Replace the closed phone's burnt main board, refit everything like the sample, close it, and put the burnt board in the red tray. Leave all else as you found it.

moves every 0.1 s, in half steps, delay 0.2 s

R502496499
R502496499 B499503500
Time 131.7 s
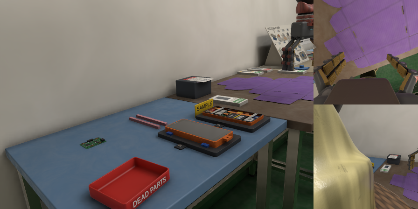C516 R643545498500600500594500535132e664389445

B498511500
B496521500
B494531500
B493540500
B492547500
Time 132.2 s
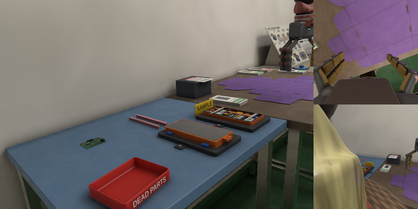C516 R636545494500600500594500534132e656389440

R499498498 B490551500
B489554500
B490555500
B490553500
B491550500
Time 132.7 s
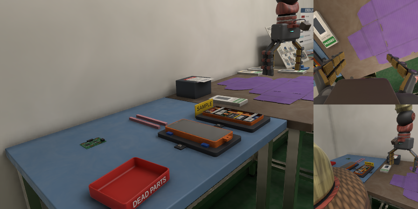C516 R611545479500600500594500534132e632389426

B492544500
B493537500
B494528500
B497517500
B499507500
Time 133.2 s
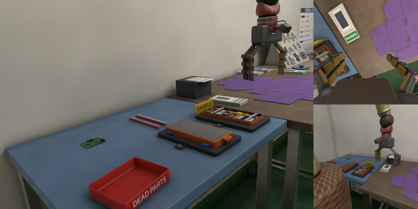C516 R591545467500600500594500534132e613389414

hold
hold
hold
hold
hold
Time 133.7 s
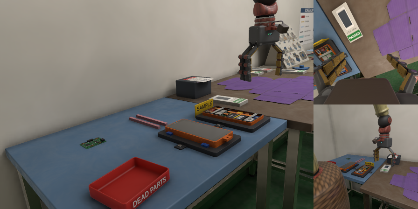C516 R591545466500600500594500534132e611389413

hold
hold
hold
R502496499
Re499508498
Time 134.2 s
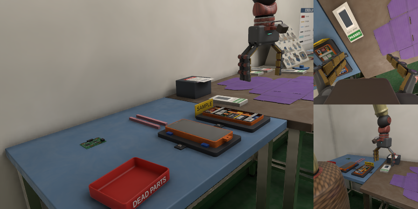C516 R590545466500600500594500534132e611389413

Re502512493
R503496497e505514490
Re506516487
Re505520485
R502496499e507522483
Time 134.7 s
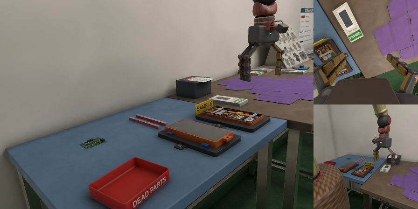C516 R590545466500600500594500534132e612391410

Re507522483
Re507522485
Re505522485
Re506522487
Re504522488
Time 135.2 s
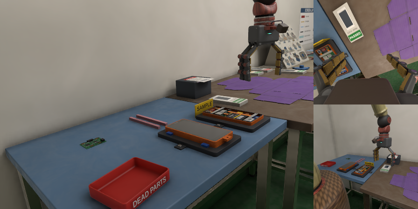C516 R590545466500600500594500534132e615396404

Re505522490
R503498501e505522490
Re505524490
Re505524490
Re504524488
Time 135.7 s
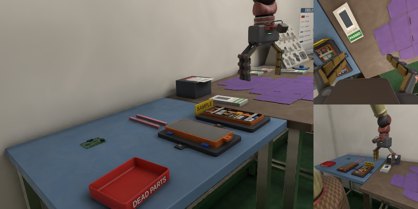C516 R590545466500600500594500534132e617401399

R502498499e502518493
hold
hold
R502498499
hold
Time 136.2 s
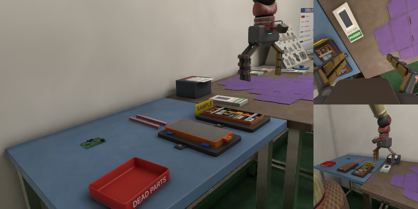C516 R590545466500600500594500534132e618404396

hold
R486494484500498500461
R468492469500494500500
R446488451500490500500
R433486439500488500500
R427486433501488502500
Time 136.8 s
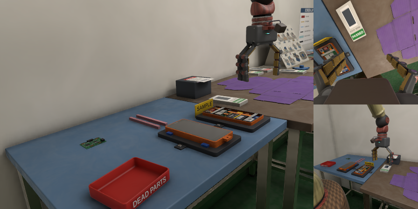C516 R585544462501600500593499537132e616403392

R424486432499488503500
R424486432498486501500
R422486432498486501500
R422486430497486503500
R424484430497486503500
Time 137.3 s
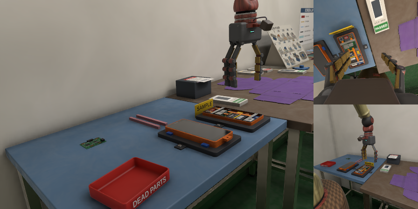C516 R564541444502600501588498548096e611401383

R424484430499488503500
R422486430499488503500
R422486430499486503500
R424486432499486503500
R428486435498488501500
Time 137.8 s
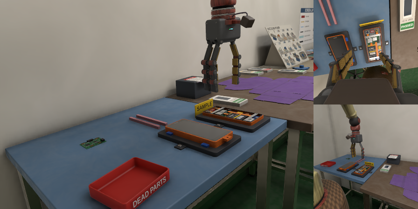C516 R542538425501600501581499558093e604401377

R433486439496488501500
R449490453497490503500
R465492468499494503500
R484494485
hold
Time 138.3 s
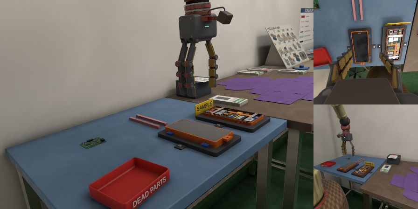C516 R525535410500600501574499567093e598402373

hold
hold
hold
R503494497
hold
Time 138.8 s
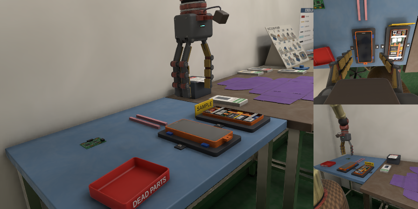C516 R523535409500600500574500567093e598402373

R504494499
R504496499
hold
hold
R503520497
R502544495
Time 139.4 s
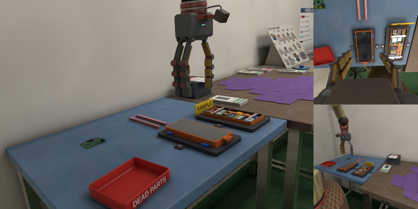C516 R524535409500600500574500567093e598402373

R500568494
R499576492
R502566493
R502544495
R503520497
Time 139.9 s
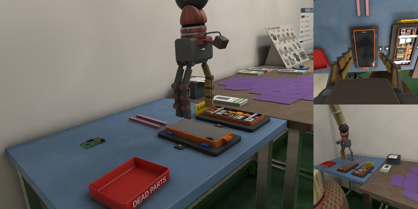C516 R523552407501600500574499567093e589408377

hold
hold
hold
hold
R501510497
R501522497499500503500
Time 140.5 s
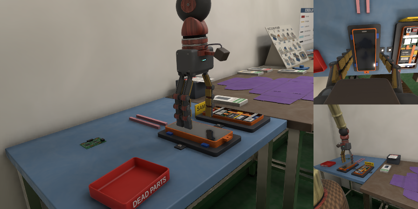C516 R523555407500600500574500567093e587409377

R502522499
R503512501
R502506499
R502504499
R502502499
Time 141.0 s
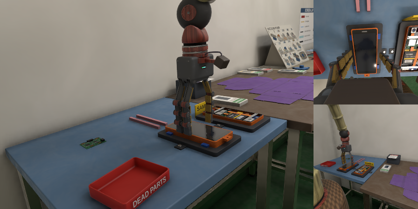C516 R523560407499600500574501567093e584411379

hold
hold
R504496499500500500460
R504496499500500500460
R502496499500500500460
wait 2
R501496497500500500460
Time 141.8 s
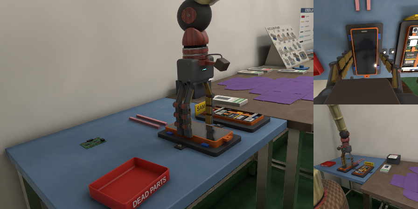C516 R523561407499600500574501567091e584412379

R504498499500500500460
R504498499500500500490
R504498499500500500490
R504498499500500500490
hold
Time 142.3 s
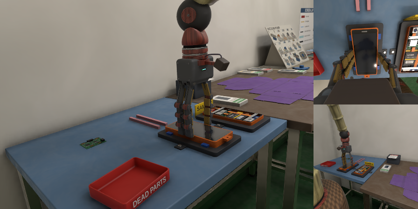C516 R523561407499600500574501567081e584412379

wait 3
R504486499
R501474502
R485470518
R467478538497500499500
R448488557497500497500
R437496567496500495500
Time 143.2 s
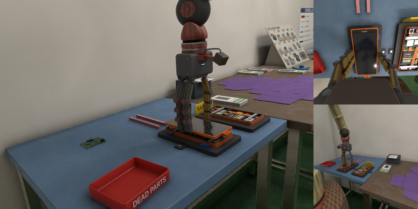C516 R521557410499600499574501567081e584412381

R436498570496500495500
R437496572497500497500
R443496565497500499500
R450500556497500499500
R468512535
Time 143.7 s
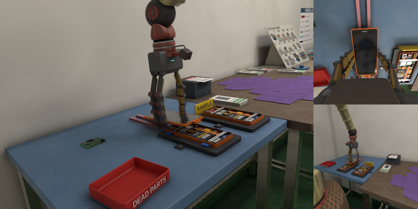C516 R503556428505600494574500567081e570423393

R488524515
R501516502
hold
hold
hold
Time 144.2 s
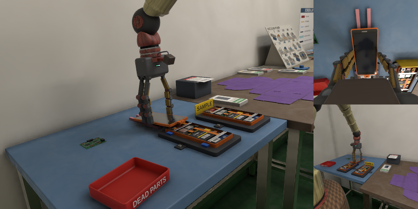C516 R497560435505600493574501567081e566428396

R501502497
R501506497499502503500
R501506497
R504502499
hold
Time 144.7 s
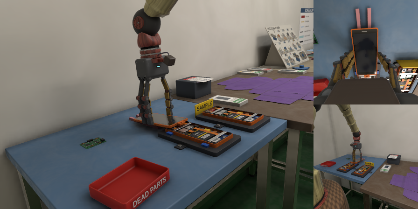C516 R497561435504600493575502567081e566429397

R504500499
hold
hold
hold
R502496499
hold
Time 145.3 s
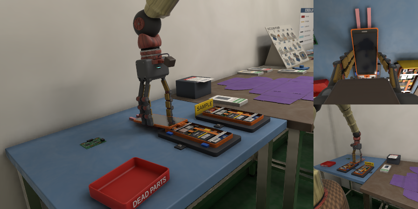C516 R497561435504600493575502567081e566429397

R502496499500498500511
hold
hold
hold
hold
hold
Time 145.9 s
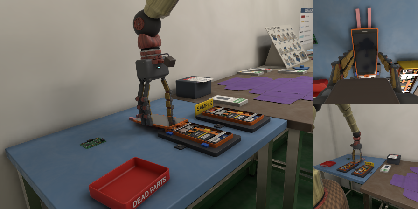C516 R497561435504600493574502567092e565429397

R503494497
R503478497
R506464494500498500460
R520462480499478503460
R537474461497456503460
R548484444498440505500
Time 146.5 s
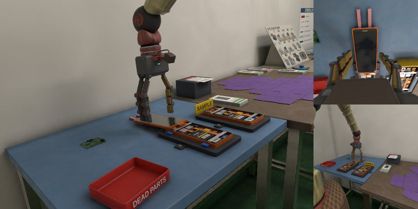C516 R498557434504600493572502569092e569425395

R553494436497432503500
R555496435497430503460
R556498437497430503460
R556496437495430504460
R557496435495430504460
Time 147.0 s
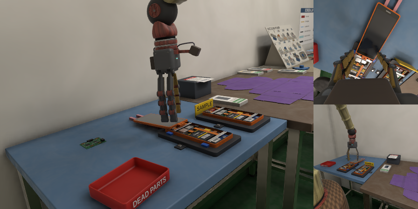C516 R511555419504600493520506598071e578416385

R555494435497430503460
R557496435497430503462
R552496439495432504500
R548498444495440504500
R534508464496460501500
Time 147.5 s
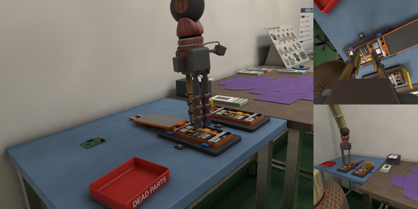C516 R526555401505600494455508589026e588409376

R518516481498478501500
R506512494
R504502499
hold
R504496499500500500500
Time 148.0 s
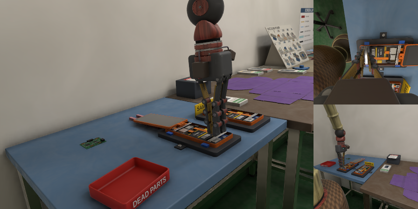C516 R532558394505600493433508574011e589409374

hold
R502506499
R502514499
R502510499
Re482500509
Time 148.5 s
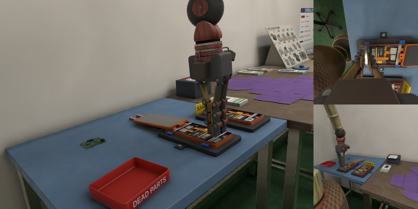C516 R532559394505600493433509574011e588409375

R502498499
R504502499
R504502499
R502502499
hold
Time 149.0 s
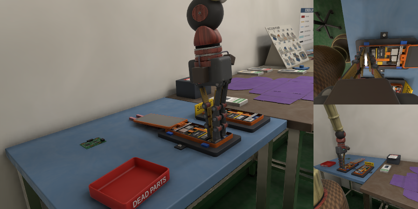C516 R532561394505600493433509574011e587409375

hold
R504502499500500500489
hold
hold
hold
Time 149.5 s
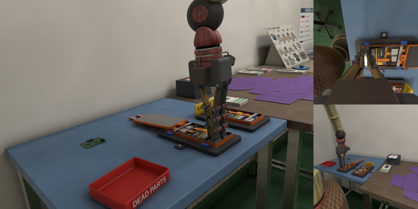C516 R532561394505600493433508574010e587409375

hold
hold
R505502496
hold
hold
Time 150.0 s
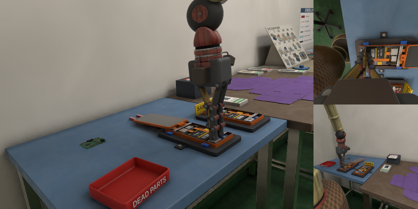C516 R532561395505600493433508574000e587410375

hold
R503496497
R503490497500500500510
R504482499503500503508
R504478499506500506500
hold
R503494497
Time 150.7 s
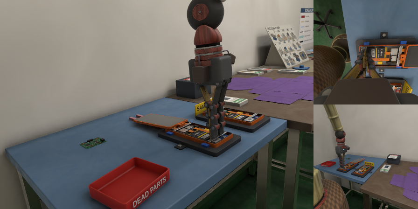C516 R532559394504600495433506574000e590408373

hold
hold
hold
hold
R504504499501500502497
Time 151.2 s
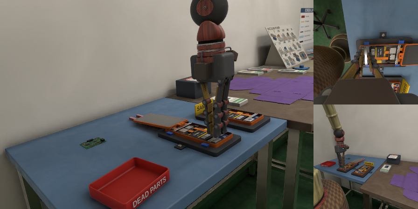C516 R532558394503600496433505574014e590407373

R504512499
R502512499502500499500
R502506499
R503504497
R503504497
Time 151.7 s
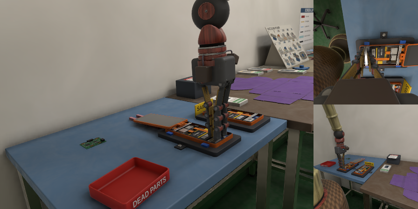C516 R532561394502600497433504574011e589409373

hold
R502502499
R502502499500500500497
hold
hold
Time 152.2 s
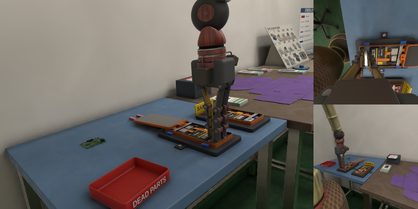C516 R532561394502600497433504574011e588409374

hold
hold
hold
hold
hold
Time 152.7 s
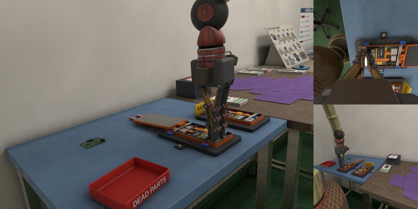C516 R532561394502600497433504574007e588409374

R504500499
R504496499
R504494499497500499500
R504492499
R502492499497500497500
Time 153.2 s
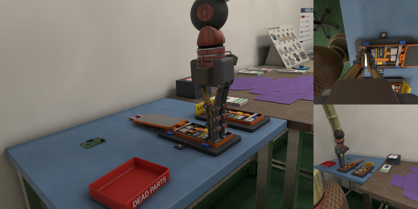C516 R532561394503600496433505574006e588409374

R502490499494500496505
hold
hold
hold
hold
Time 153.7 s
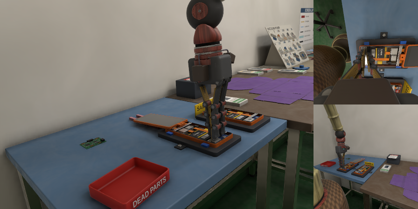C516 R532560394505600493433509573006e588409375

hold
hold
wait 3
R502500499
R502502499
R502502499502500499500
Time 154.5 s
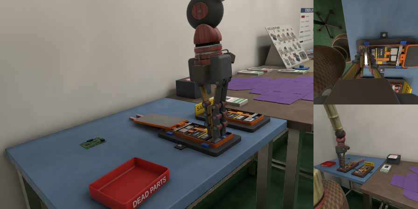C516 R532560394505600493433508574011e588409375

hold
R504500499
R504502499
R504502499
R502502499
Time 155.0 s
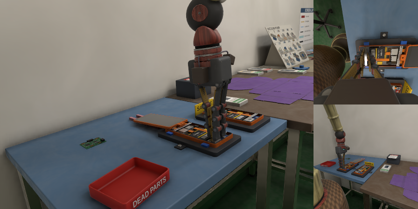C516 R532561394506600494433508574011e587409375

hold
hold
hold
R503500497
R505498496
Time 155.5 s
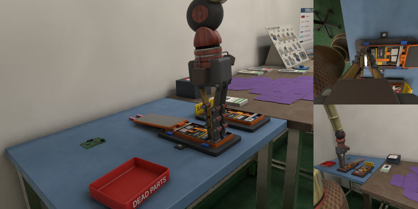C516 R532561395505600494433508574010e587410375

hold
hold
R503500497
R503502497
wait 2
R504502499500500500500
R504500499501500502500
R504500499503500503500
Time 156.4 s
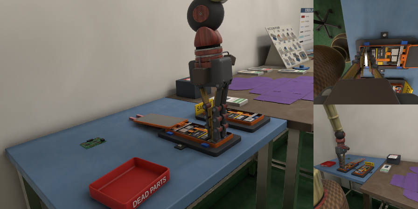C516 R532561394505600494433508574010e587409375

R502498499503500503500
R502498499503500503500
R502496499
hold
hold
